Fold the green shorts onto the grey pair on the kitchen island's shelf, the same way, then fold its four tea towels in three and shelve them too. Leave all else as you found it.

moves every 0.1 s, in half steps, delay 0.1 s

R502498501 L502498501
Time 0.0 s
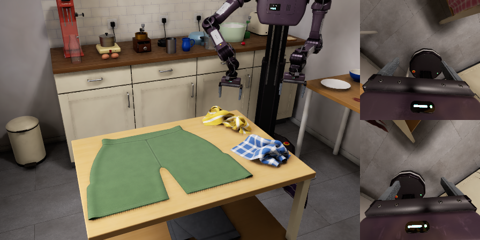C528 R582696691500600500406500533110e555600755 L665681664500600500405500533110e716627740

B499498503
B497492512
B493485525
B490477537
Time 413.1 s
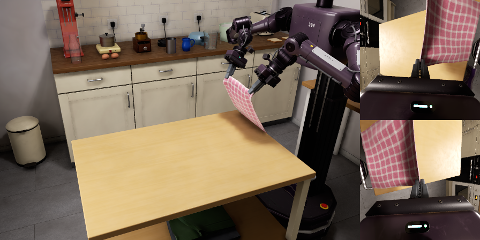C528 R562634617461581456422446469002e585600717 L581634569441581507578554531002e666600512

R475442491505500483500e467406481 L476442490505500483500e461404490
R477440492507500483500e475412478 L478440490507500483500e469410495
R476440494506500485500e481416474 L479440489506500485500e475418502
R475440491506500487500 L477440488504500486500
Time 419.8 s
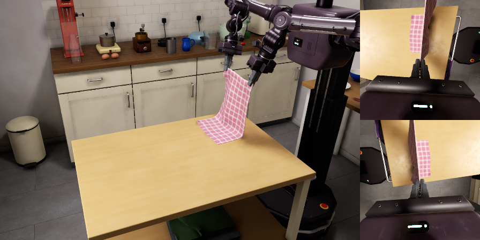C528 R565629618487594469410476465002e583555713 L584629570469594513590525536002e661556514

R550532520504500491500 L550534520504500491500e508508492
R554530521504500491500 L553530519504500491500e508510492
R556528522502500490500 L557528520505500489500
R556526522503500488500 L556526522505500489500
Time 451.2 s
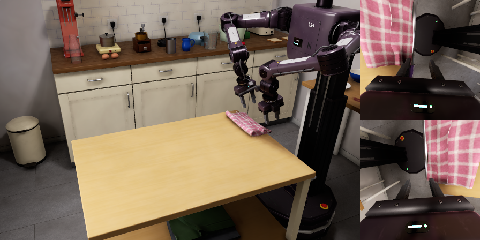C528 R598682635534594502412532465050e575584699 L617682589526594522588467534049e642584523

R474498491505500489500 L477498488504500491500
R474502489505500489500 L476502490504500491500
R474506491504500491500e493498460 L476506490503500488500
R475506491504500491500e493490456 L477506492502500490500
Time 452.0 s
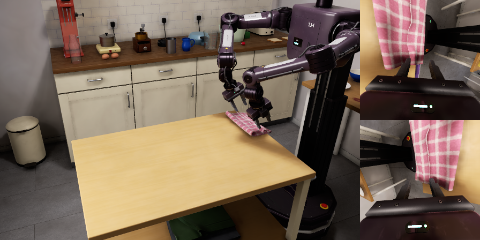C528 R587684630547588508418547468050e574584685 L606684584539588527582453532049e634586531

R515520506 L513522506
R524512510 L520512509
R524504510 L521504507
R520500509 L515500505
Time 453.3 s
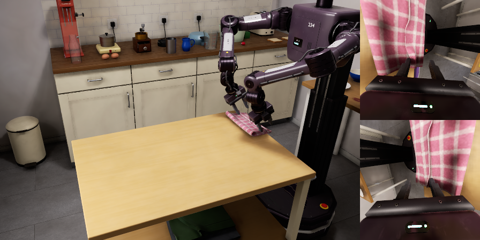C528 R590689632547588507418547467048e574586687 L611688585539588527582453532049e635589530

R495504496500500500470 L502492501
R494504498 L504492502
R494502498500500500483 L504494502
R494502498 L504494502
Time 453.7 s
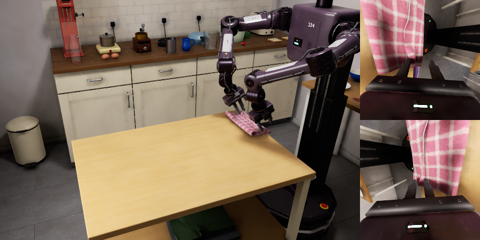C528 R589690631547588507418547467010e574587685 L611687586539588527582453532049e636588529

R494504499500500500495 L506492501
R496504500500500500495 L506492501
R496502498 L506494502
L507494503
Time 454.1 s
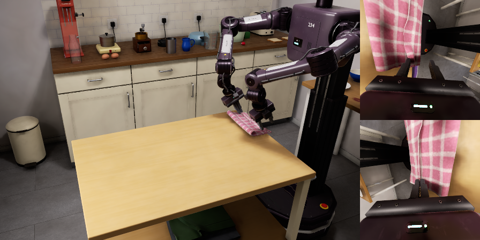C528 R587691631548588507418547467002e574587684 L611686586539588527582453532049e636588529

L507494503
L506496502
L506496502
hold
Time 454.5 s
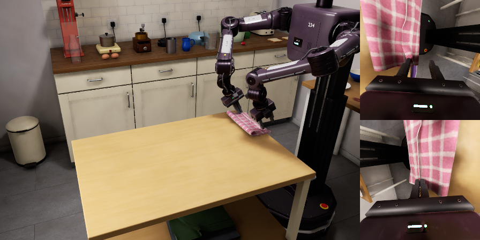C528 R587691631548588507418547467002e574587684 L612685586539588527582453532049e637587528

hold
hold
L498496499
L494490498
L489488495501500498500
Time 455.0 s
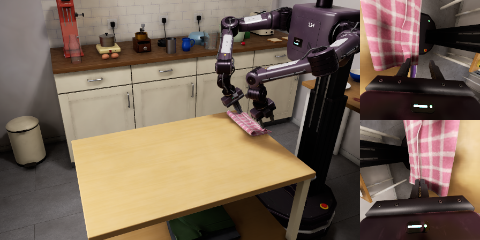C528 R587691631548588507418547467002e574587684 L612684586539588527582453532049e636587528

L483490493
L480496491e485490515
L480502491
L485510494
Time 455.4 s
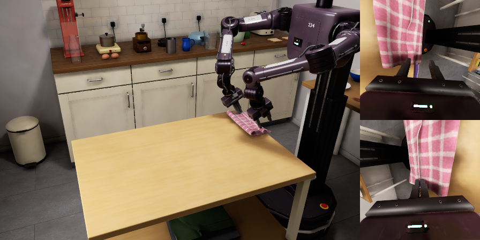C528 R587691631548588507418547467002e574587684 L607684584540587527582452532049e634585530

L494518498
L500524500
L506522502
L515514506
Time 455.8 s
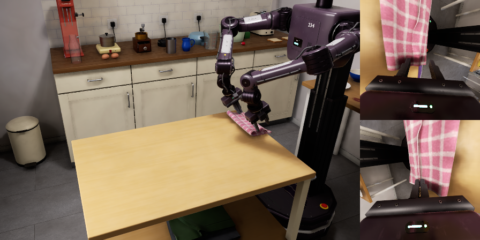C528 R587691631548588507418547467002e574587684 L606688584540587527582452532049e633588532

L523506508
L521500507
L517498507
L509500504
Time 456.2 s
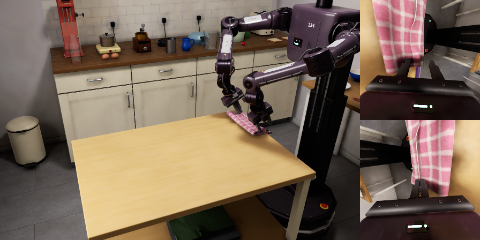C528 R587691631548588507418547467002e574587684 L610689585540587527582452532049e635589530

hold
hold
hold
L500498500
L496498498
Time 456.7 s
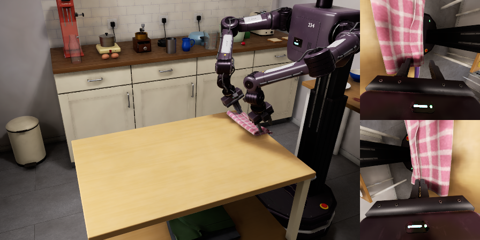C528 R587691631548588507418547467002e574587684 L610689585540587527582452532049e635589530

L493500497
L491500496499500502500
L489498495
L489498495
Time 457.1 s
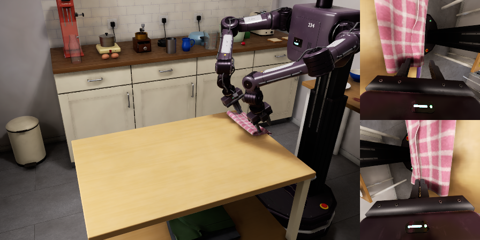C528 R587691631548588507418547467002e574587684 L608689584540588527582453532049e634589531

L489500495
L491500496
L493500497
L494498498
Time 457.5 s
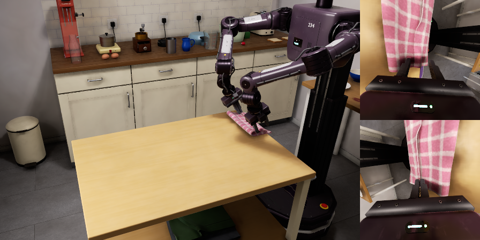C528 R587691631548588507418547467002e574587684 L605689583540588527582453532049e633588533

L498498499
hold
hold
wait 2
R504496502497500507500
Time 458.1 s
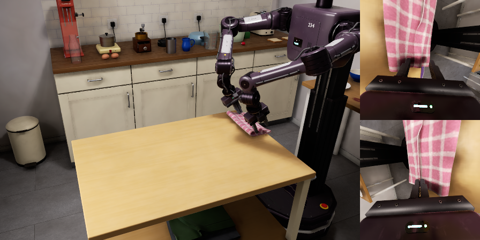C528 R587691631548588507418547467002e574587684 L605689583540588527582453532049e632588533

R506492502495500515500
R507486503492500523500
R509484504490500528500
R509484504487500529500
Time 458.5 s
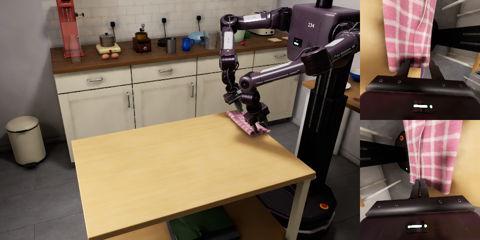C528 R589688631530595501411529465002e574584693 L605689583540588527582453532049e632588533

R509486504487500529500e505484539
R509488504488500532500e505486533
R509488504488500532500e506490527
R508488501487500529500
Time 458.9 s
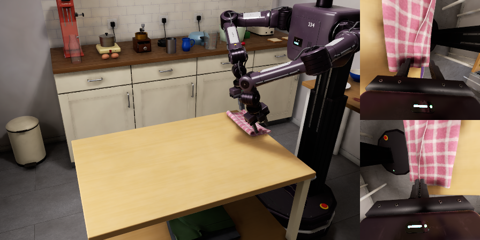C528 R590686632510599493407506463002e576581701 L605689583540588527582453532049e632588533

R508488501488500528500
R507490503491500525500
R507492503494500519500
hold
